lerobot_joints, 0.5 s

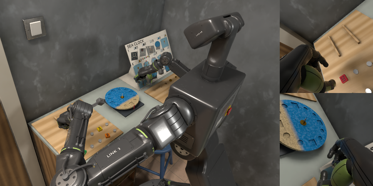R joints 15 35 -7 113 48 -80 -11, 470 -250 73, 5 -1 -100, 84 54 4, 19, tips 17 23 106, 17 70 108, 6 43 74, -10 40 66, -21 39 60. L joints 42 75 -51 126 48 -64 51, 433 295 117, 0 -1 -100, -100 6 0, 21, tips 15 -22 125, 15 -71 126, 7 -44 74, -10 -40 66, -22 -39 59. Torso joints 444. Base. Camera -164 679 864, 45 -65 -61, -77 -63 9
{"right_j1.pos": 15.3, "right_j2.pos": 35.5, "right_j3.pos": -7.2, "right_j4.pos": 112.8, "right_j5.pos": 47.8, "right_j6.pos": -79.7, "right_j7.pos": -11.3, "right_grip.pos": 20, "right_thumb_x.pos": 17.2, "right_thumb_y.pos": 22.9, "right_thumb_z.pos": 106.1, "right_index_x.pos": 16.9, "right_index_y.pos": 70.5, "right_index_z.pos": 107.6, "right_middle_x.pos": 6.5, "right_middle_y.pos": 43.4, "right_middle_z.pos": 74.2, "right_ring_x.pos": -9.6, "right_ring_y.pos": 39.8, "right_ring_z.pos": 65.9, "right_little_x.pos": -21.3, "right_little_y.pos": 38.6, "right_little_z.pos": 59.8, "left_j1.pos": 41.8, "left_j2.pos": 74.6, "left_j3.pos": -51.2, "left_j4.pos": 126.2, "left_j5.pos": 48.4, "left_j6.pos": -64.0, "left_j7.pos": 50.5, "left_grip.pos": 21, "left_thumb_x.pos": 15.0, "left_thumb_y.pos": -22.0, "left_thumb_z.pos": 124.6, "left_index_x.pos": 14.8, "left_index_y.pos": -71.5, "left_index_z.pos": 125.6, "left_middle_x.pos": 6.7, "left_middle_y.pos": -43.6, "left_middle_z.pos": 74.0, "left_ring_x.pos": -9.9, "left_ring_y.pos": -40.5, "left_ring_z.pos": 66.0, "left_little_x.pos": -21.6, "left_little_y.pos": -39.5, "left_little_z.pos": 59.1, "t1.pos": 444.1, "forward.pos": 0.0, "left.pos": 0.0, "turn_left.pos": 0.0}

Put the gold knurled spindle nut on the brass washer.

{"right_j1.pos": 4.6, "right_j2.pos": 45.1, "right_j3.pos": 7.8, "right_j4.pos": 105.3, "right_j5.pos": 61.6, "right_j6.pos": -75.4, "right_j7.pos": -23.0, "right_grip.pos": 20, "right_thumb_x.pos": 17.2, "right_thumb_y.pos": 22.7, "right_thumb_z.pos": 106.0, "right_index_x.pos": 16.9, "right_index_y.pos": 70.5, "right_index_z.pos": 107.8, "right_middle_x.pos": 6.5, "right_middle_y.pos": 43.6, "right_middle_z.pos": 73.4, "right_ring_x.pos": -9.7, "right_ring_y.pos": 39.8, "right_ring_z.pos": 66.0, "right_little_x.pos": -21.1, "right_little_y.pos": 38.6, "right_little_z.pos": 59.9, "left_j1.pos": 41.8, "left_j2.pos": 74.4, "left_j3.pos": -51.2, "left_j4.pos": 126.1, "left_j5.pos": 48.4, "left_j6.pos": -64.0, "left_j7.pos": 50.5, "left_grip.pos": 21, "left_thumb_x.pos": 15.2, "left_thumb_y.pos": -22.0, "left_thumb_z.pos": 124.7, "left_index_x.pos": 15.4, "left_index_y.pos": -71.3, "left_index_z.pos": 125.2, "left_middle_x.pos": 6.7, "left_middle_y.pos": -43.6, "left_middle_z.pos": 74.0, "left_ring_x.pos": -9.9, "left_ring_y.pos": -40.6, "left_ring_z.pos": 66.0, "left_little_x.pos": -21.5, "left_little_y.pos": -39.5, "left_little_z.pos": 59.1, "t1.pos": 444.6, "forward.pos": 0.0, "left.pos": 0.0, "turn_left.pos": 0.0}
